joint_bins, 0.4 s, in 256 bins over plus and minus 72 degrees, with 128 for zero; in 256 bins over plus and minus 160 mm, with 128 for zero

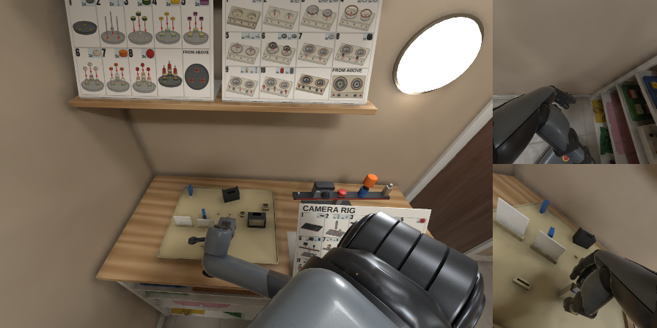R joints -9 14 -31 100 -30 -78 83, 450 -223 935, 0 0 -100, 68 -73 0, 34, tips 17 21 124, 26 72 124, 6 72 125, -13 40 66. L joints -28 6 9 74 61 -34 19, 245 303 725, 26 -76 -60, -49 -64 59, 96, tips 17 13 122, 29 -106 123, 6 -107 125, -18 -107 121. Torso joints 894. Base. Head -40 42. Camera 114 -54 1656, 57 -48 -67, -64 -77 0

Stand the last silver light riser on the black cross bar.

128 128 128 126 128 129 129 82 128 130 128 128 126 128 128 125 128 128 128 128 128 128 128 128 128 128 128 255 128 128 128 128 128 128 128 128 128 128 128 128 128 128 128 128 128 128
